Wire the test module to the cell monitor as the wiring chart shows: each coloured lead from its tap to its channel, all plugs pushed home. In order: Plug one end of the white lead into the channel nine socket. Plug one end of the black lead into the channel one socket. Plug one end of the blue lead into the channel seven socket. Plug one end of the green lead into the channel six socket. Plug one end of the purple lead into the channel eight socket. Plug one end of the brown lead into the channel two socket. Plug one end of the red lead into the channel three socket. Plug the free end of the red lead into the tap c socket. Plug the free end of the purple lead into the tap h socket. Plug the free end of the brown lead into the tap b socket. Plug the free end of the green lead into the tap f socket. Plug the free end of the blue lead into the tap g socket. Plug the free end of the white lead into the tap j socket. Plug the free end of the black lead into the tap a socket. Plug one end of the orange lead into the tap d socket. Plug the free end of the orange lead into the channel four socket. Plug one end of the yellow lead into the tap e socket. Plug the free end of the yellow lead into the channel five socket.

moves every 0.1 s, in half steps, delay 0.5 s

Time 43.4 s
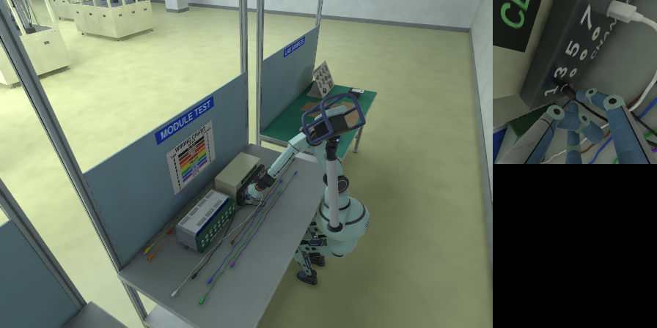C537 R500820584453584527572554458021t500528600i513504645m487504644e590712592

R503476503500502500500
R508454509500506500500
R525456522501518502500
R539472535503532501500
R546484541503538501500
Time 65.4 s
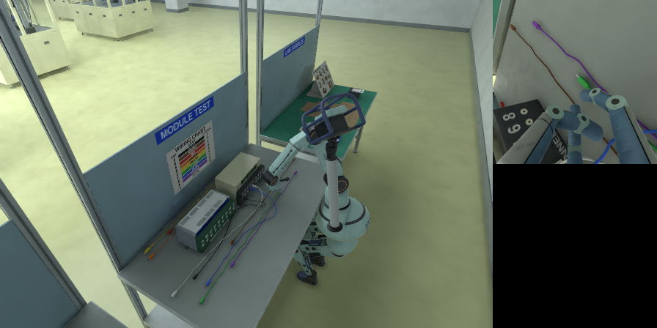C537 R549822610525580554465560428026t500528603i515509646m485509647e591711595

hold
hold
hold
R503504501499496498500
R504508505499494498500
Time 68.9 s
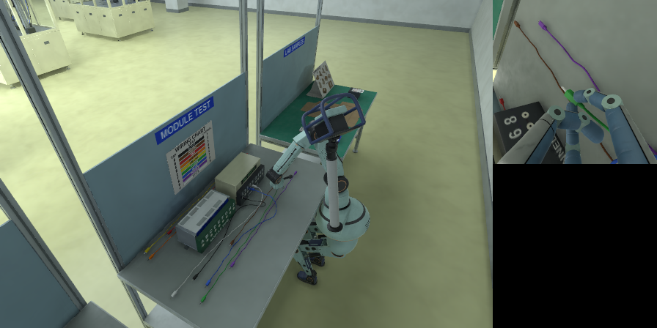C537 R552821614517580557476560423018t500528601i511500643m489501644e597709597

R495482513498464501500
R492486517500462500500
R489490516500462500500
R488494516500464500500
R488496518498464501500
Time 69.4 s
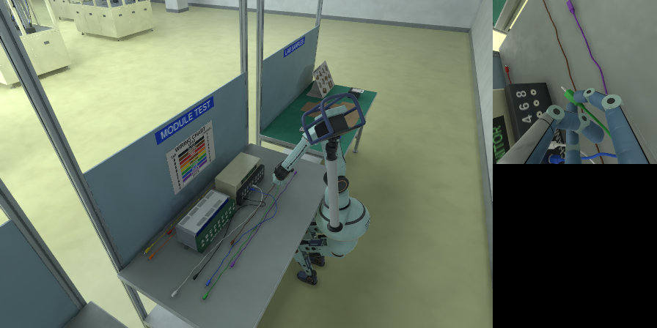C537 R551814616498581559504559420018t500528601i511500643m489501644e610704599

R487498521498464501500
R487500521499464498500
R487502521499462498500
R485504522498462501500
R486504523498464501500
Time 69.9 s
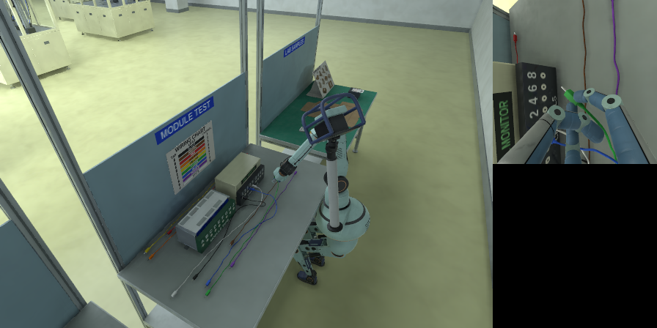C537 R548811620478581554531559425018t500528601i511500643m489501644e622702602

R486506523498464501500
R484508524500464500500
R483510525500464500500
R476520526500474500500
R473528523500484500500
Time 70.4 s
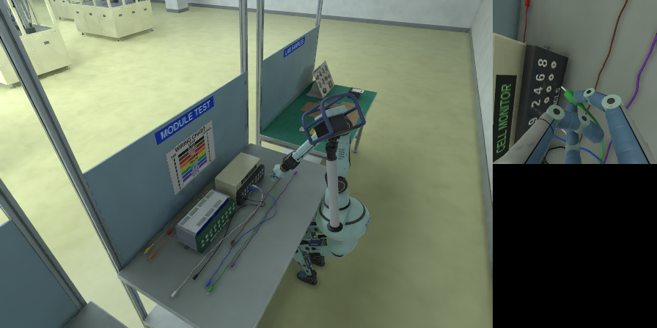C537 R543812626461582543555558440018t500528601i511500643m489501644e629701601

R473534518
R480530513498498501500
R490518507
R496504502
hold
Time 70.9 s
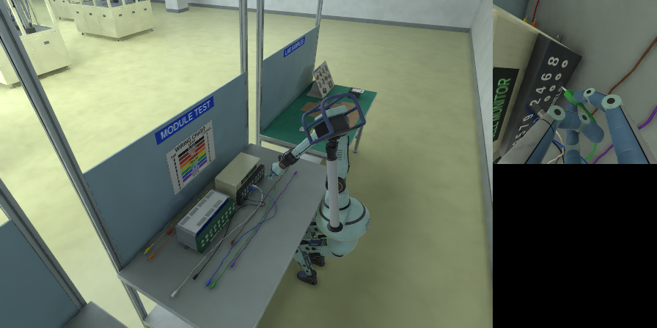C537 R538816632451582529571557459018t500528601i511500643m489501644e627701599

hold
R500500500
hold
hold
R497500503498498496500
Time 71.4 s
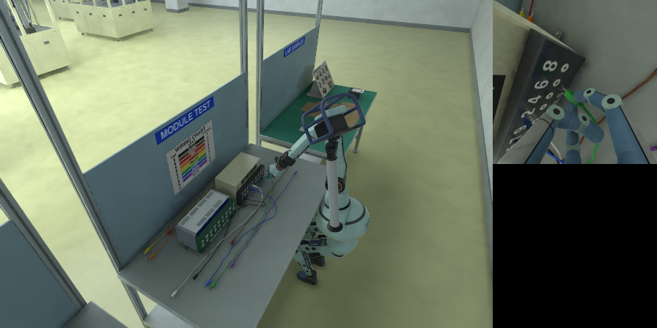C537 R534821634450582528572557460018t500528601i511500643m489501644e617702602

R492500506498496495500
R490500507498498495500
R491500504498498495500
R491498504
R491498504
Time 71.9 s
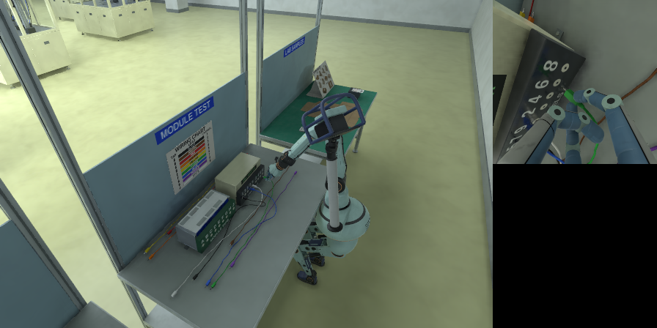C537 R534821634450582528572557460018t500528601i511500643m489501644e617702602

R493500503
R492500506
hold
hold
hold
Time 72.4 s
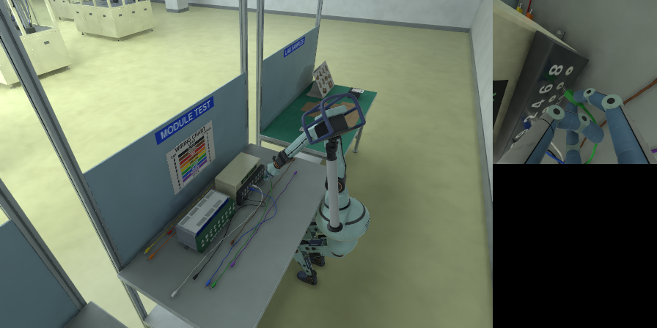C537 R532821636453585525575553460018t500528601i511500643m489501644e615703603

hold
R493498503
R487498506498500501500
R486498508
R486498508
R484496509
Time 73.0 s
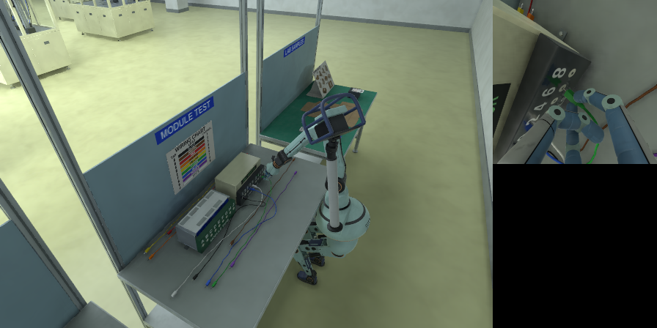C537 R530821636453585525575553460018t500528601i511501643m488501644e614703603

R482498510
R481498511
R481500511
R484500509
R490500507
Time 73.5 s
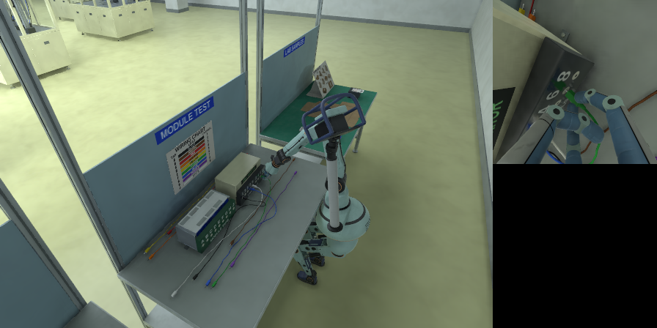C537 R529821637453585524575553460018t500528601i510503643m488503645e613704603

R498502501
R505504496
R505502496
hold
hold
